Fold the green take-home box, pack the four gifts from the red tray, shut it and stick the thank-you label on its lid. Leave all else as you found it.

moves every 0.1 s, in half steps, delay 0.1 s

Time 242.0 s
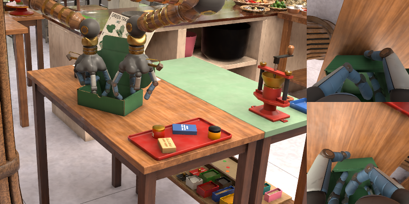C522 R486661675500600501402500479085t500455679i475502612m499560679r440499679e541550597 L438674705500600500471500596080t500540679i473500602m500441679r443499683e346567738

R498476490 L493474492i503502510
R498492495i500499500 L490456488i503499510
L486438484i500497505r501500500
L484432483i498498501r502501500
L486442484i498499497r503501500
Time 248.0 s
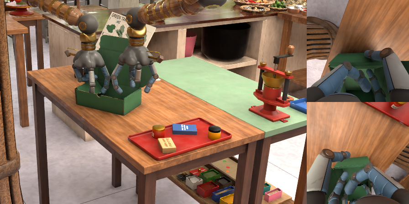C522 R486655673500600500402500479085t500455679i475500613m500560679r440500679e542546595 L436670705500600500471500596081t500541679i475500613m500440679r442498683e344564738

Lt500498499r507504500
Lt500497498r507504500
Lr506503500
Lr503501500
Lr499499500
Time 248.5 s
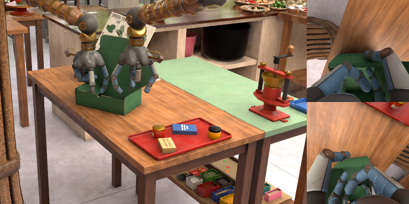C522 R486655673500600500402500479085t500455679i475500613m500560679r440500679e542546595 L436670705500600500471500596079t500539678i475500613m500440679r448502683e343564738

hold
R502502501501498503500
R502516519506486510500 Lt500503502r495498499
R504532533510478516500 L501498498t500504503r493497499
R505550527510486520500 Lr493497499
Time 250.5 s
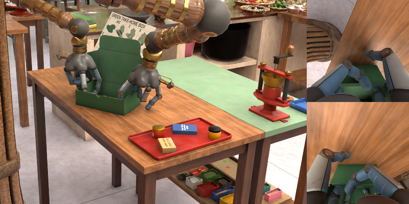C522 R489674679478597511407483467083t500455678i475500613m502558679r442498678e543564583 L426675710501600500469500595082t500540679i475502616m498439679r443497683e333565737

Lm505503500r503509501
Rm497502500r498503500 L495496502m508505500r506509500
Rm495503500r498504500 Lm509506499r508509498
Rm496503500r498504500 Lm509507498r507509498
Rt500500501m500498500r502500500 Lr504508498
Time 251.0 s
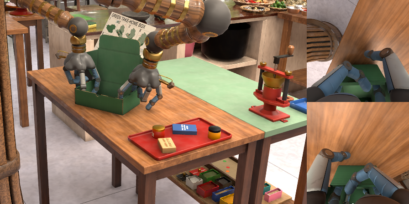C522 R489674678478597511407483467089t500455678i475500613m496564679r436504679e543564583 L426674710501600500468500595079t500540679i474500614m501442679r444500684e332564737

Rm505493499r508494499
Rm509488498r512491498 L498496499503500504500
L499492497507498512500
L500488496511496523500
Rm503497500r503498500 L500488496513498528500m496494501r500496500
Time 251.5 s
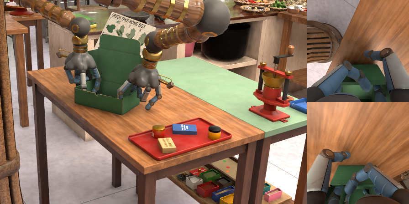C522 R489674678478597511407483467086t500455679i475500613m499562679r438501679e543564583 L426673709496600503467496594077t500540679i474500614m502443678r444501683e335564737

Rm503496500r504497500 L502486496514500531500m494492502r500495500
Rm504495500r506495500 L504486495516500532500m494491502r501496500
Rm504494500r508494500 L507486495516500532500m498497501r505502500e608488502
Rm504494500r509494500 L507488495515500529500m502503499r509509499e602490496
Rm502496499r509495499 L506492496513500524500m505507498r513509498
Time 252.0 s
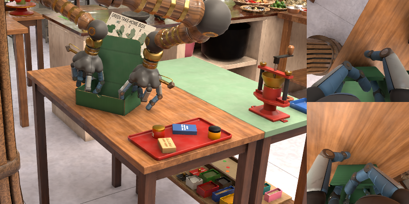C522 R489674678478597511407483466083t500455679i475500613m501558679r440499679e543564583 L426670709469594515471476592087t500540679i474500614m496434680r440493684e360561739

L502504496508498515500m507508498r513509498
R504500495 L496514498m508511498r513509498
L493518501i500499499m508513498r512509498
Rm498502500r500501499 L492518503i500498499m508512498
Rm497504500r499502498 L489520504500500504500i500497500m507512498r510509499
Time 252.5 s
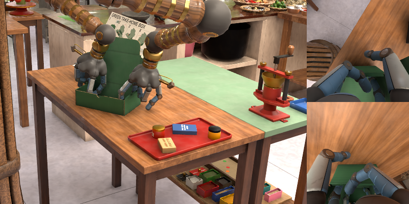C522 R489674678478597511407483466083t500455679i475500613m501558679r440499680e543564583 L428671708463591519472470591082t500540679i474501612m501439679r444496683e371562738

Rm496505499r499503498 L489520504i500496503m505512498r508509500
Rm498503499r501500498 L489520504
Rm501500499r505497498
Rt500499499m503498500r508494499
Rm503496501r509491500
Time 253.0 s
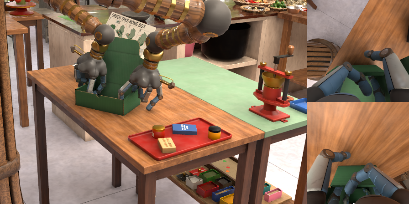C522 R490675678479597511407483466088t500456679i475500613m497564678r436504678e543564583 L428671708464592519472470591077t500540679i473499607m503444678r448500683e370562738

Rm506492500r508491500 L488516501501498507500i502502509m494493501r492498501
R503498499500498500500m509492500r509491500 L487516494497496501500i503504511m491487502r487496502
R500498500500496500500t500500501m509490500r510491500 L489518490495496496500m491487502r487494502
R499498502m509490499r510491499 L494518490494496490500i503504511m495489502r487491502
R499500502m509489498r511492498 L499520493491498487500m497487502r487491502
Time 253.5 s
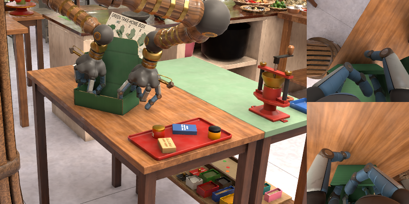C522 R488674679478597510408483464086t500455679i475500613m500560680r439499679e543564584 L428672707466593517470472591077t500540679i472501606m499443678r448503682e368563738

R500500500m507491498r510494498 L503520493489500481500m498487501r487491501
L509520491487500476500
R504500497 L512520490484500472500
L513522491484500472500
L515524492486502473500i504497511m506512499r504505502
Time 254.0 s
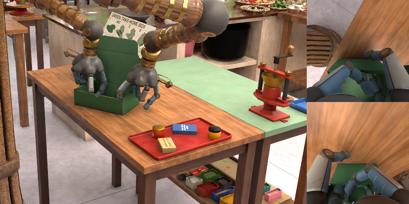C522 R487674679478597510408483464082t500455679i475500613m504556679r444496679e542565585 L431673705487599507465489593089t500540679i471503606m497432679r439495683e353565738

L514524494487502476500m509513499r505509502
Rm492507500r492508500 L508524493i503497511m509513498r508506500
Rm491510500r489509501 L503526495495500496500i503497511m501505499r503500499
Rm491510500r488509501 Li503497511m496498500
Rm498503500r496502500 Li503497511m493494501
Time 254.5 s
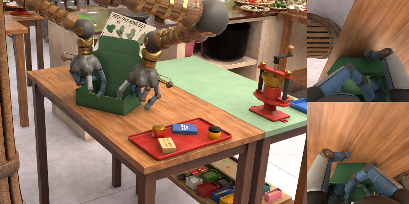C522 R488674679478597510408483464086t500455679i475500613m498561679r439502679e542565585 L433674704501600500465500594076t500540679i471501599m504445678r445501683e341568737

Rm502498500r502498500 L507522495i503497511m496495501r499499500
Rr504497500 Lm499498501e521508499
Li502497511
Li502498511r500499500
R498494499m501499500 L503516495
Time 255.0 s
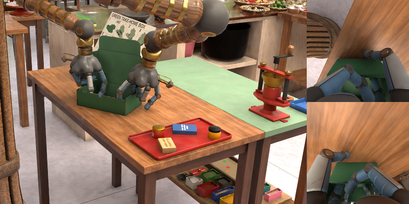C522 R488674679478597510408483464086t500455679i475500613m499561679r439501679e542564585 L433675704501600500465501594081t500540679i471500595m499440679r444500683e341568737

R498476499498500495500 L502506496i502499511
R496456498495500488500 L502494496501502503500i502500511r499499500
R495438493491500482500e501436538 L502486496i502501511
R493430483489500477500 L500480496i502502511r500501500
R492432476490500475500 L500478496i502502511r500501500
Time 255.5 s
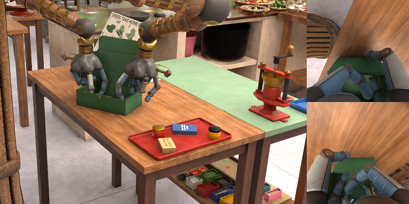C522 R488664678488599506407491465086t500455679i475500613m500560679r440500679e543556589 L434673705500600500465500594080t500540679i473500604m499440679r443499683e341566737

R493446474490500480500 L499482497t500502500i502501510r498501498
R495472482493500488500 L499490497t500503500i501499505r495500498
R500492491 Lt500504500
Li500499499r497500498
hold
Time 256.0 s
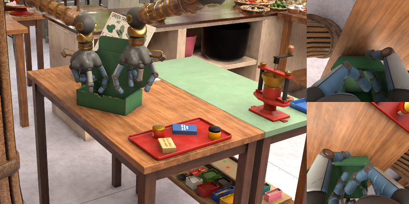C522 R487655674500600500406500466086t500455679i475500613m500560679r440500679e542545595 L433670705501600500465500594084t500544679i474500614m499440679r439500681e341565738

R502500492i516500531m500497500r504500500 L500492496t500495500i518500535m501504500r509500498
R509496467500500496500i570500566m500491501r509500500 L495468493t500494500i560500565m501509500r514500499
R520492441500500491500i570500560m500488500r512500500e515480469 L486442491t500494500i559500558m500513500r514500499
R530488419499500488500m500489500r511500500e521468457 L475424483500498500500t500494499m500513499r513500499
R537488407498500486500e523468449 L456426476498496499500m500513500r513500500
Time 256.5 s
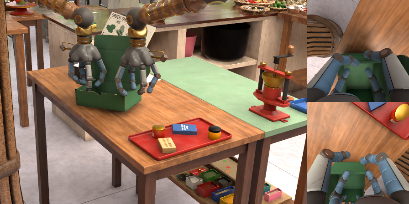C522 R489654668504600500406503466079t500455679i522500672m500553679r447500679e544543591 L432663704501600500465500594071t500539679i507500664m500448679r451500679e339560739

R537488402498500486500m500496500e521472443 L435432484495490493500m500512500r511500500
R536486404498500486500e517470446 L419440498493486488500t500498499i499500500m500501499r501500499
R534486403496502485500e516470448 L421448526490484484500t500494498i492500497m500505497r505500497
R536488404496502485500 L434454548489484486500t500500501i501500500m500504500r502500500
R537486405498500486500 L457460557492486489500t500499500i498500499m500507499r506500499
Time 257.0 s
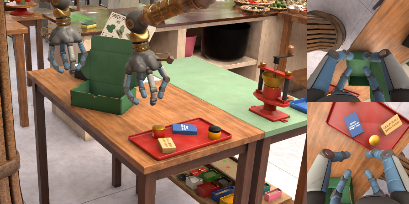C522 R500651640518598498407517466071t500455679i546500679m500546679r454500679e550534575 L414644705511599495455509589051t500531677i530500677m500461677r463500677e312551734

R538490407497500488500 L475472546495490491500t500496498i493500497m500511497r511500497
R531494422496502489500e507472459 L490486524t500502501i503500502m500501501r500500501
R524494442496502489500 L497494505500498500500i505500502
R511496468 Lt500505502
hold
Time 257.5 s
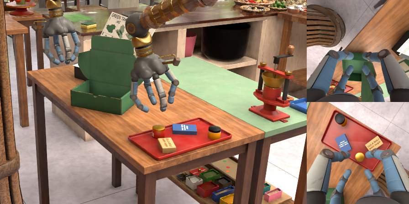C522 R508648620529596496409526466071t500455679i546500679m500546679r454500679e552526561 L409639713516598493450514586048t500534679i532500678m500466678r467500678e297546727

L499500497
Li501500500
hold
Rt500502500i499500500m500499500r501500500
R501524498t500506500i494500500m500495500r505500500
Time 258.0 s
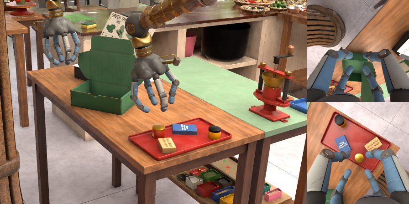C522 R508648619529596496409526466071t500455679i546500679m500546679r454500679e552526561 L409639713516598493450514586050t500535679i535500679m500465679r466500679e297546727

R503564499
R504588500t500506500i494500500m500495500r505500500
R503590499t500506500i494500500m500495500r505500500
R499574497t500506500i494500500m500495500r505500500
R497550496t500506500i494500500m500495500r505500500
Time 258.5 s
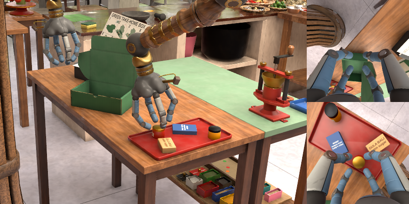C522 R509667620529596495409525466055t500464679i538500679m500539679r461500679e552539564 L409639713516598493450514586050t500535679i535500679m500465679r466500679e297546727

R499530497t500506500i494500500m500495500r505500500
R499516497t500506500i494500500m500495500r505500500
R499508497t500506500i494500500m500495500r505500500
Rt500500499i499500499m500498500r506500500
Rm500500499r506500500
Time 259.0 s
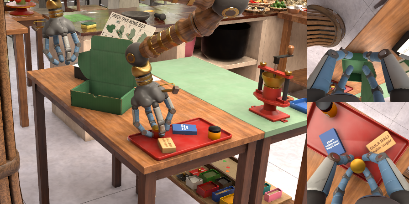C522 R509673620529596496409526466043t500470680i531500680m500533679r468500679e551546564 L409639713516598493450514586050t500535679i535500679m500465679r466500679e297546727

Rt500504498i497500498m500498499r501500499
Rt500510497i489501496m500491497r507500496
Rt500514495i482501493m500485494r513500493
Rt500516493i479500491m500480491r518500491
Rr517499492
hold
R499492497
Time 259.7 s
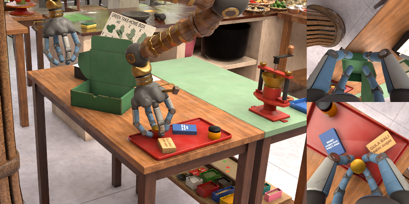C522 R509673620529596496409526466041t500472679i530500679m500532679r470501678e551546564 L409639713516598493450514586050t500535679i535500679m500465679r466500679e297546727

R499478497
R500458500
R499440502
R486432520
R472432549
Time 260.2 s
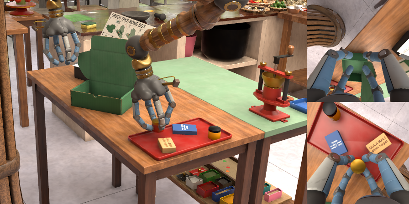C522 R509665620529596496409526466041t500472679i530500679m500532679r470501678e552540563 L409639713516598493450514586050t500535679i535500679m500465679r466500679e297546727

R458444573e487476578
R448460588
R443474595
R445480595
R446484594e460514596
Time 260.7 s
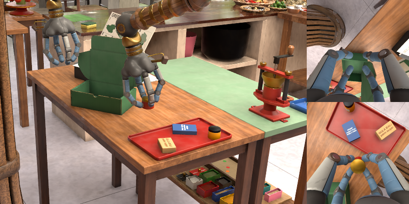C522 R498652640529596496409526466041t500472679i530500679m500532679r470501678e547536583 L409639713516598493450514586050t500535679i535500679m500465679r466500679e297547727

R446484594e457508593
R446486594e456510585
R444486593e451514583
R446490594e448512579
R446500592e442518578
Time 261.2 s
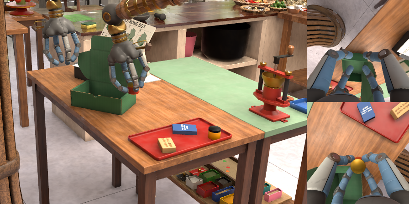C522 R483648667529596495409525466041t500472679i530500679m500532679r470501678e536539608 L409640713516598493450514586050t500535679i535500679m500465679r466500679e297547727

R453512579t500514494i481499491m502480491r517500492e445522567
R463518562
R478516536
R492506512
hold
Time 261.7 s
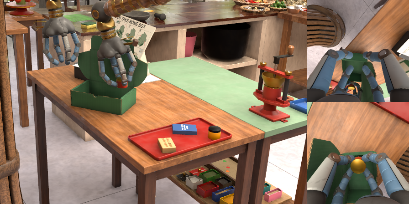C522 R472651686529596495409525466041t500472679i530500679m500532679r470501678e523544625 L409640713516598493450514586050t500535679i535500679m500465679r466500679e297546727

hold
hold
R501498498
hold
R501498498
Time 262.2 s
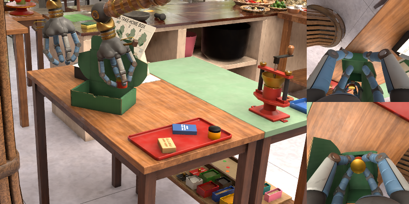C522 R472651687529596496409526466041t500472679i530500679m500532679r470501678e523544624 L409639713516598493450514586050t500535679i535500679m500465679r466500679e297546727

hold
hold
R496498498500498500500
R479498503500492500500
R462496506500488500500
R470496503500490500500
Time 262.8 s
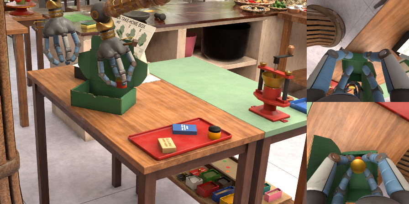C522 R470651687529596496410526464041t500472679i530500679m500532679r470501678e522544625 L409639713516598493450514586050t500535679i535500679m500465679r466500679e297546727

hold
R500500496
hold
hold
hold
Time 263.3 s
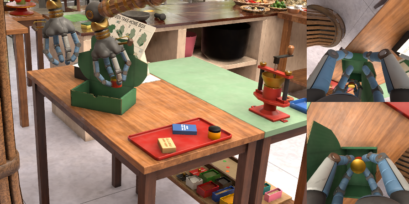C522 R466651688529596498412526460041t500472679i530500679m500532679r470501678e520545627 L409639713516598493450514586050t500535679i535500679m500465679r466500679e297546727

R500522496
R503550495e492530503
R503570495e486540506
R502574496e484544506 L501498498
R501562498e488538503
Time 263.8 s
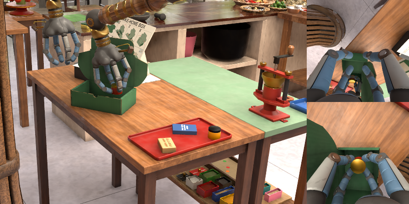C522 R466661688529596497412525460041t500472679i530500679m500532679r470501678e518550628 L409639713516598493450514586050t500535679i535500679m500465679r466500679e297547727

R499544497
R499526497
R499516497
R499508497
hold
